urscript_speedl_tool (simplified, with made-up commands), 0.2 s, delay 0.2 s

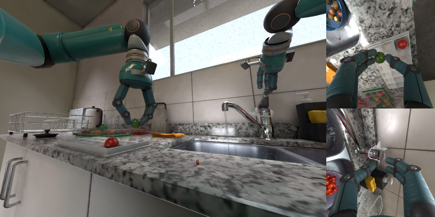R 401 -145 409, 40 57 72, 28 -82 49, 21, tips 0 -20 145, 12 19 147, -12 19 147. L -72 -16 288, 0 100 8, -81 5 -59, 19, tips 0 18 145, 12 -16 145, -12 -20 147. Base. Head 29 -9. Camera 227, 0 -15 99, 100 0 0

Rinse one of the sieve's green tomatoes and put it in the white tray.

right: speedl(in_tool([0.000, 0.000, 0.000, 0.00, 0.00, 0.00]), a=5)
right: rq_move(211)
right: set_thumb([0.000, 0.000, 0.000])
right: set_index([0.000, 0.000, 0.000])
right: set_middle([0.000, 0.000, 0.000])
left: speedl(in_tool([-0.029, 0.114, 0.035, -0.05, 0.11, 0.01]), a=5)
left: rq_move(246)
left: set_thumb([0.000, 0.000, 0.000])
left: set_index([0.000, 0.000, 0.000])
left: set_middle([0.000, 0.000, 0.000])
set_base([0.000, 0.000, 0.00])
set_head([0.00, 0.00])
